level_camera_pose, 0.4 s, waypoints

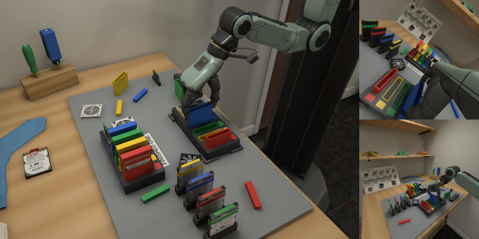R 62 543 687, 5 100 2, -88 5 -47, 47, tips 20 12 149, 19 102 150, 8 54 76, -13 51 68. Base. Camera 649, 0 65 76, 100 0 0
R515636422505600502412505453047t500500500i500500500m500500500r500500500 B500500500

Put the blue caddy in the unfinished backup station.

R516641422500600499412500453032t501521498i502480499
